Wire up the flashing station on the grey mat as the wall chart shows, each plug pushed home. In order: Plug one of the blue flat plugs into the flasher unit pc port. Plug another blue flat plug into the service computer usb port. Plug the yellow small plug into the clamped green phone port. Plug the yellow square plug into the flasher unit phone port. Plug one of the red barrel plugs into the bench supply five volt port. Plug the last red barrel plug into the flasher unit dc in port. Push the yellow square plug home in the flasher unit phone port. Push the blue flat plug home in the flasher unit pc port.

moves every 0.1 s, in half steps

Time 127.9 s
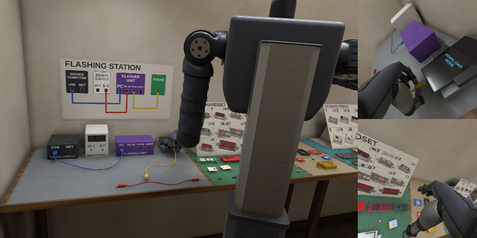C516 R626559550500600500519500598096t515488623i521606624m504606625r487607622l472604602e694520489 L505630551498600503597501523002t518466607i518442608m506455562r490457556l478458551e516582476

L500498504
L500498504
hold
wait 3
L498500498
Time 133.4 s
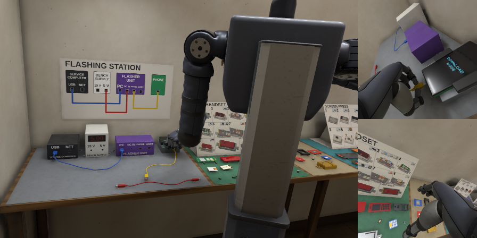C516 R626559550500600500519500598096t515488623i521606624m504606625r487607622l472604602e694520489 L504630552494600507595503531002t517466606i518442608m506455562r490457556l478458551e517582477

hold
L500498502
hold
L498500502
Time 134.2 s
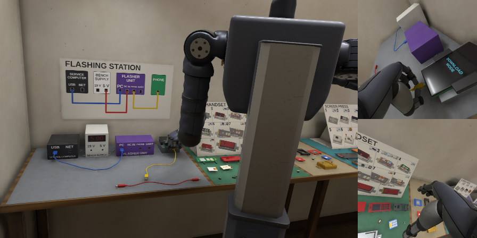C516 R626559550500600500519500598096t515488623i521606624m504606625r487607622l472604602e694520489 L504630552494600507595504531002t517466606i518442608m506455562r490457556l478458551e517582477

hold
L498500504
hold
L500500500
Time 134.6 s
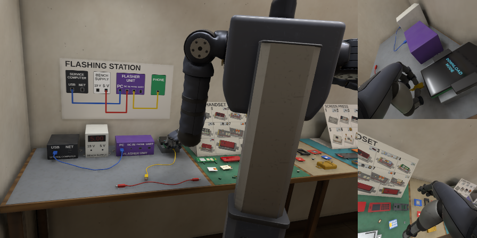C516 R626559550500600500519500598096t515488623i521606624m504606625r487607622l472604602e694520489 L504630552494600507595504531002t517466606i518442608m506455562r490457556l478458551e517581478

hold
hold
hold
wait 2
L500498502
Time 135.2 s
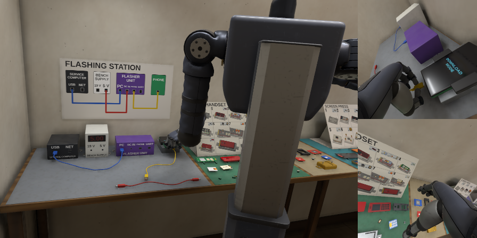C516 R626559550500600500519500598096t515488623i521606624m504606625r487607622l472604602e694520489 L504630552494600507595504531002t517466606i518442608m506455562r490457556l478458551e517582478

hold
L500498504t502487493
hold
L498500506
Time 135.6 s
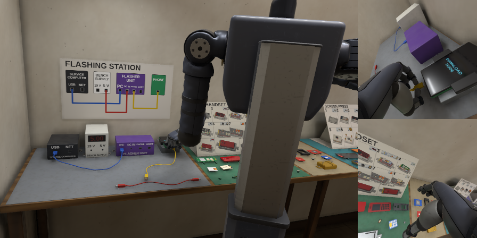C516 R626559549500600500519500598096t515488623i521606624m504606625r487607622l472604602e694520489 L504630552494600507595504531002t517466606i518442608m506455562r490457556l478458551e518581478

hold
hold
L498498506
hold
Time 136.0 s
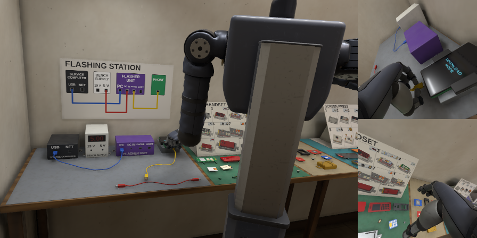C516 R626559549500600500519500598096t515488623i521606624m504606625r487607622l472604602e694520489 L504630553494600507595504531002t516466606i518442608m506455562r490457556l478458551e517581478

hold
hold
L500500506t504484491i504517488
L500502508
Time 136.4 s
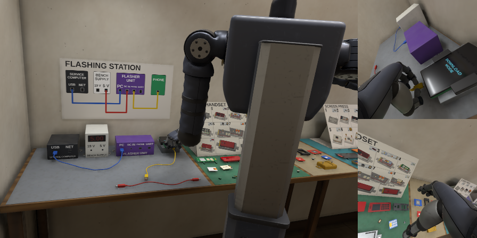C516 R626559549500600500519500598096t515488623i521606624m504606625r487607622l472604602e694520489 L504630553494600507595504531002t516466606i518442608m506455562r490457556l478458551e517581478

Lt504483491
hold
L500500510
hold
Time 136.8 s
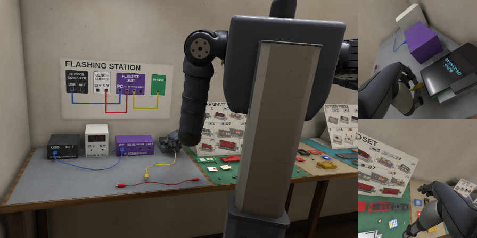C516 R626559549500600500519500598096t515488623i521606624m504606625r487607622l472604602e694520489 L504630553494600507595504531002t516466606i518442608m506455562r490457556l478458551e518581479

hold
L498500508
hold
L498500510
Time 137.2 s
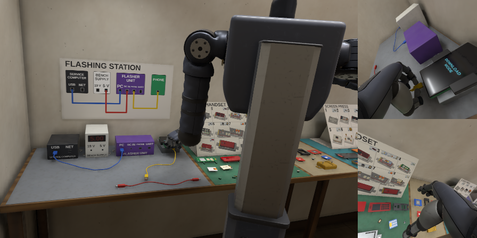C516 R626559549500600500519500598096t515488623i521606624m504606625r487607622l472604602e694520489 L504630553494600507595504531002t516466606i518442608m506455562r490457556l478458551e518581479

hold
hold
hold
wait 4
L498500512
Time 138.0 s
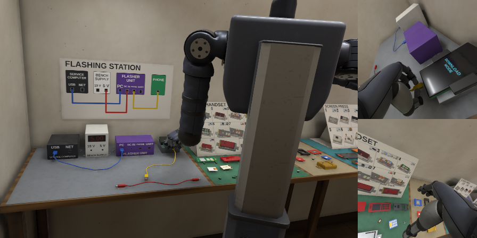C516 R626559549500600500519500598096t515488623i521606624m504606625r487607622l472604602e694520489 L504630553494600507595504531002t516466606i518442608m506455562r490457556l478458551e518581479

hold
L498498514
hold
hold
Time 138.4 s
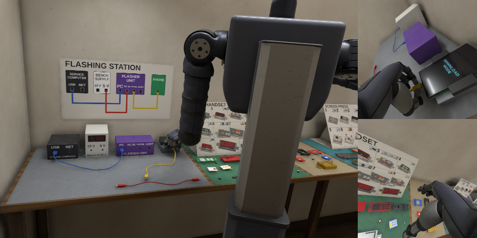C516 R626559549500600500519500598096t515488623i521606624m504606625r487607622l472604602e694520489 L504630554494600507595504531002t516466607i518442608m506455562r490457556l478458551e518581480

L498500512
hold
hold
L500500514
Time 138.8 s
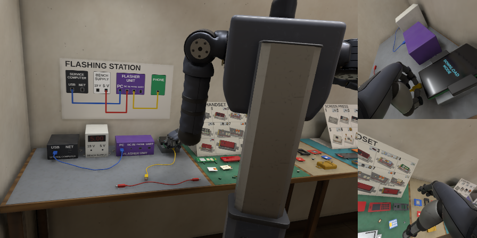C516 R626559549500600500519500598096t515488623i521606624m504606625r487607622l472604602e694520489 L503630554494600507595504531002t515465606i518442608m506455562r490457556l478458551e518581480

hold
hold
L498500512t506483491
L498498512
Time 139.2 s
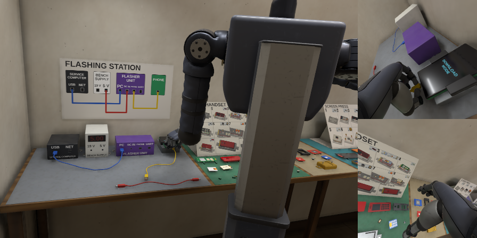C516 R626559549500600500519500598096t515488623i521606624m504606625r487607622l472604602e694520489 L503630555494600507595504531001t516465606i518442608m506455562r490457556l478458551e518581480

hold
hold
L500500504
L500498504
L500498502
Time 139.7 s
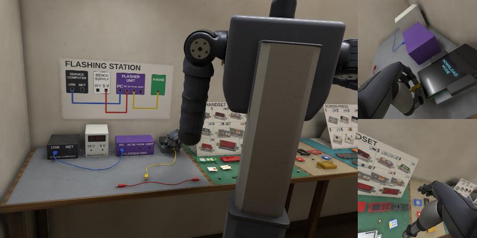C516 R626559550500600500519500598096t515488623i521606624m504606625r487607622l472604602e694520489 L504630555494600507595504531001t517465606i518442608m506455562r490457556l478458551e518581480

L500498500
hold
L500498500
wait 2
Lt502491496i502509495
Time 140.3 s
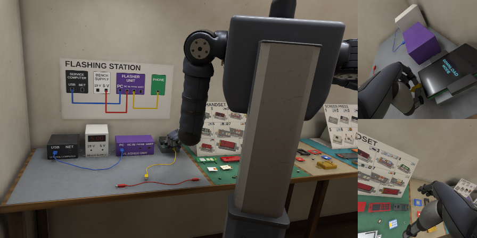C516 R626559550500600500519500598096t515488623i521606624m504606625r487607622l472604602e694520489 L504630554494600507595504531001t517465607i518443608m506455562r490457556l478458551e518581479

Lt499500500i500501500
Lt500502500i500499500
Lt500503501i499497500
Lt501504500i500496499
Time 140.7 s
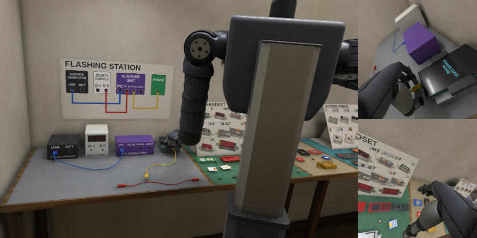C516 R626559550500600500519500598096t515488623i521606624m504606625r487607622l472604602e694520489 L504630554494600508595504531005t517468607i518441608m506455562r490457556l478458551e518581480

Lt500504501
Lt500501499i499497500m500501504r500501502l500501501
Li499498500m500501506r500502506l501502505
Li500499500m500500506r500501505l500501504
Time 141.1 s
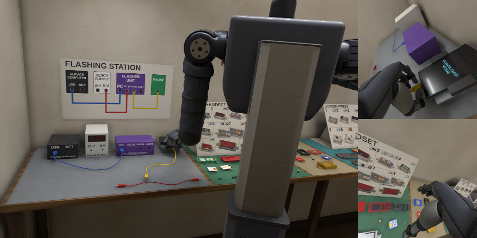C516 R626559550500600500519500598096t515488623i521606624m504606625r487607622l472604602e694520489 L504630554494600507595504531009t517470607i518437608m506456566r490458558l478459553e518581480

Lm500500506l501502504
L502500498500500498500m500501505r500500502l501502503
L504500494498502498500m500501504r500500502l501501503
L504502488496502496500m500500502r500500502
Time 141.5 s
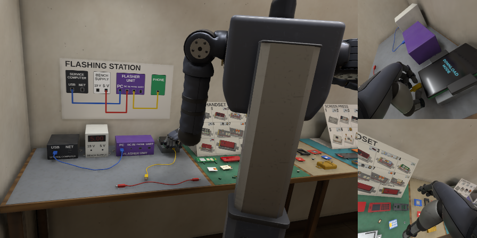C516 R626559550500600500519500598096t515488623i521606624m504606625r487607622l472604602e694520489 L504630554495600507595503531008t517470606i518436608m506457573r490459563l479462557e518581479

L504502484496500496500r500500502
L504500484496500496500m500500501r500500502l500500501
L504500484496502496500l500500501
L504502486496502496500r500501501
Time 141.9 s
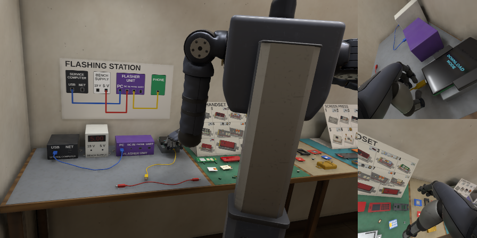C516 R626559550500600500519500598096t515488623i521606624m504606625r487607622l472604602e694520489 L505630550498600504595501530008t517470606i518436608m506457574r490459565l479461559e518582477

L504502486496502496500r500501501
hold
L502500496
hold
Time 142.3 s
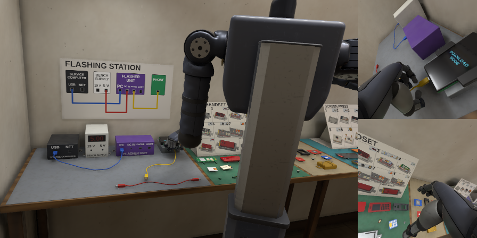C516 R626559550500600500519500598096t515488623i521606624m504606625r487607622l472604602e694520489 L506631548500600502596499529008t517470606i518436608m506457574r490460566l479461559e518582475

L500500500
hold
Lt500495500i500505500
L498502500
Li500505500
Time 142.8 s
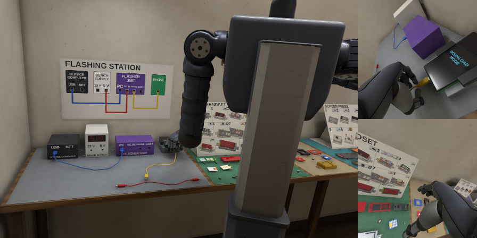C516 R626559550500600500519500598096t515488623i521606624m504606625r487607622l472604602e694520489 L506631548500600502596499529002t517466606i518440608m506457574r490460566l479461559e518582475

Li501505500
Li501505500
Lt501498500i501505500
Lt500497500i500505500
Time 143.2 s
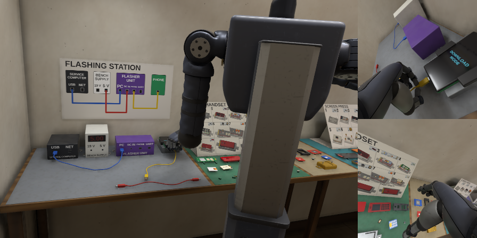C516 R626559550500600500519500598096t515488623i521606624m504606625r487607622l472604602e694520489 L506631548500600502596499529000t517464607i519446609m506457574r490460566l479461559e518582475

Lt500499500i500505499
Lt500501499i500501499
Lt501495497i501506496m500500499r500500499
Lt501490495i502509494m500500497r500500497l501500498
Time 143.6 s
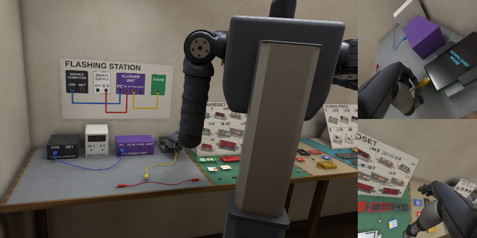C516 R626559550500600500519500598096t515488623i521606624m504606625r487607622l472604602e694520489 L506631548500600502596499529000t517464606i519447608m506457574r490460566l479461559e518582475

Lt501488494i502511493
Lm500500497r500500497l501500497
L498500504m500500497r500500497
L498500508m500500497r500500497l501500497
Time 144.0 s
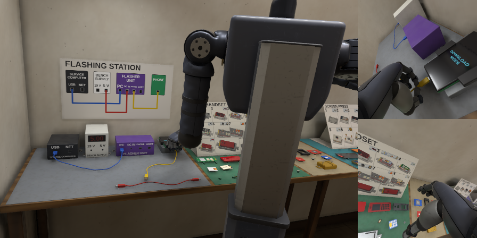C516 R626559549500600500519500598096t515488623i521606624m504606625r487607622l472604602e694520489 L506631548500600502596499529000t517463606i520448608m506457569r490460561l479461556e518582475

L496500510m500500497r500500497
L496500512m500500497r500500497l500500498
L496498512m500500497l500499498
L496498514m500500497r500499498
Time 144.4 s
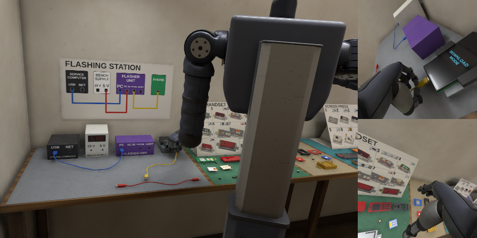C516 R626559549500600500519500598096t515488623i521606624m504606625r487607622l472604602e694520489 L506631549500600502596499529000t516463606i520448608m506456565r491460558l479461553e518582476

Ll500499499
L496500514500500500500m500499498l500499499
L496500514r499499499
L496498512
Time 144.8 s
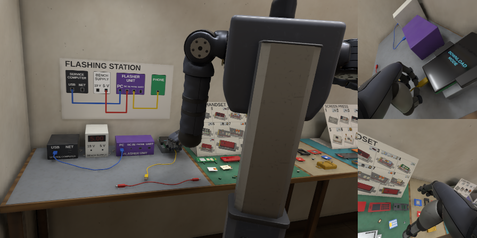C516 R626559549500600500519500598096t515488623i521606624m504606625r487607622l472604602e694520489 L505631549500600502596499529000t516463606i520448608m506456563r490459557l479459552e518582477

L496498514r499499499l500499499
L496498514
hold
L496498516
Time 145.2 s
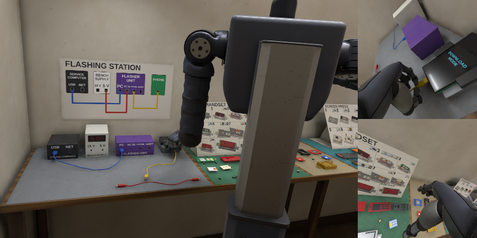C516 R626559549500600500519500598096t515488623i521606624m504606625r487607622l472604602e694520489 L505631549500600502596499529000t515462606i520448608m506455563r490458556l478458551e518582477

hold
hold
hold
hold
L500500506500500500500t504491495i501509494m500500501r500499500l500500501
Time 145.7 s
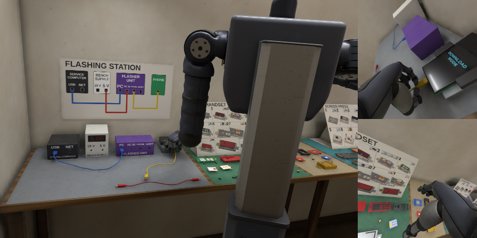C516 R626559549500600500519500598096t515488623i521606624m504606625r487607622l472604602e694520489 L505631549500600502596499529000t515462606i520448608m506455563r490458556l478458551e518582477

L500496508t503499500i500500498m500501505r500500502l501501503
L500496508t502508501i499488500m500499507r500501505l501502507
L500498504t502511501i498485500m500501509r500502508l500501504
L502498498t501510501i498487500m500500506l500501502
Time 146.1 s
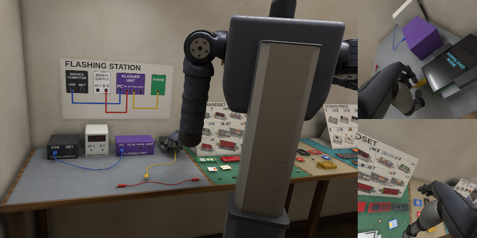C516 R626559550500600500519500598096t515488623i521606624m504606625r487607622l472604602e694520489 L505631550500600502596499529010t517471606i518435608m506456572r490460563l478460556e518582477

L502500492t500505500m500501504r500501504l500500502
Li500499500r500500502
Li500501500
Ll501500501
hold
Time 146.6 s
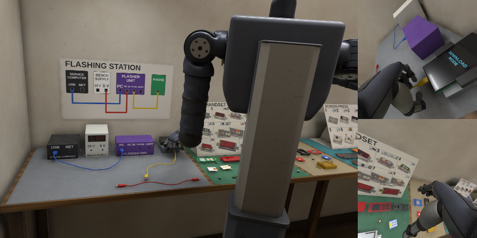C516 R626559550500600500519500598096t515488623i521606624m504606625r487607622l472604602e694520489 L505631549500600502596499529014t517474606i517432608m506457574r490460566l479460559e518582476

L500498500
L500492496l500501501
L500484494
L500478492500502500500
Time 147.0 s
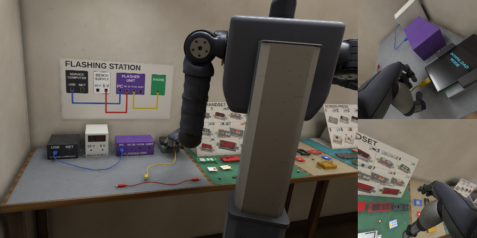C516 R626559550500600500519500598096t515488623i521606624m504606625r487607622l472604602e694520489 L506629548500600502596499529014t517474606i517432608m506457574r490460566l479461560e518582476

L500478490
L500478488500502500500
L500478488500504500500
L498482486500506502500
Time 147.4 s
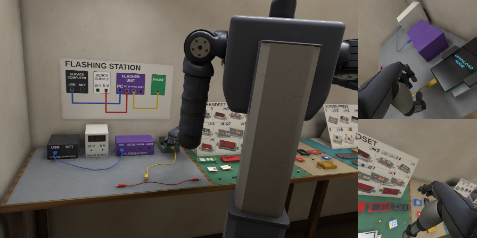C516 R626559550500600500519500598096t515488623i521606624m504606625r487607622l472604602e694520489 L506624546500600502596499526014t517474606i517432608m506457574r490460566l478461560e517582473

L496486486500506502500
L494490484500508500500
L493490480500512500500
L489490478500516500500
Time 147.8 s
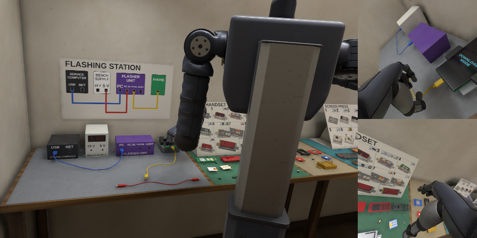C516 R626559550500600500519500598096t515488623i521606624m504606625r487607622l472604602e694520489 L504621542500600502598500519014t517474606i517432608m506457574r490460566l478461560e514583468

L485492476498520500500
L481492473498524500500e457496461
L479492471500528500500
L477492469500530500500
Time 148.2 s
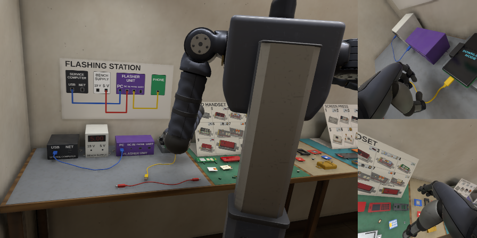C516 R626559550500600500519500598096t515488623i521606624m504606625r487607622l472604602e694520489 L500619536500600501600500499014t517474606i517432608m506457574r490460566l478461560e506582459

L475492469500532500500
L473494469498536500500
L473496467498538500500
L473496467500536500500
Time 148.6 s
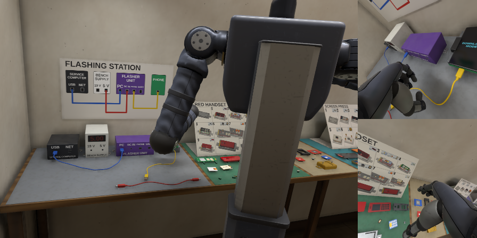C516 R626559550500600500519500598096t515488623i521606624m504606625r487607622l472604602e694520489 L494618529500600500596500472014t517474606i517432608m506457574r490460566l478461560e494577447

L473496467500536500500e432458444
L475496467500536500500
L477498469500534500500
L479498469500532500500
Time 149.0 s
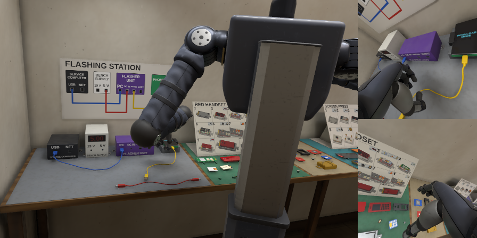C516 R626559550500600500519500598096t515488623i521606624m504606625r487607622l472604602e694520489 L489618522500600500585500447014t517474606i517432608m506457574r490460566l478461560e480567435

L481500471500530500500
L481500473500530500500
L483500474500528500500
L483500474500528500500e453440473
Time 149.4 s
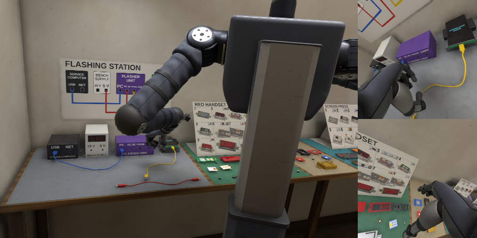C516 R626559550500600500519500598096t515488623i521606624m504606625r487607622l472604602e694520489 L485618516500600500571500430014t517474606i517432608m506457574r490460566l478461560e470556427

L485502474500528498500e455438479
L485502476500528498500e461442481
L487502476500526500500e466444483
L487502478502524500500e470446487
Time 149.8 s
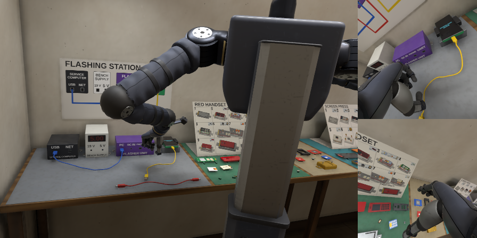C516 R626559550500600500519500598096t515488623i521606624m504606625r487607622l472604602e694520489 L482618510500600500555500416014t517474606i517432608m506457574r490460566l478461560e460543422

L487504480500524500500
L487506480500524500500
L489506480500522500500
L489504480500522500500
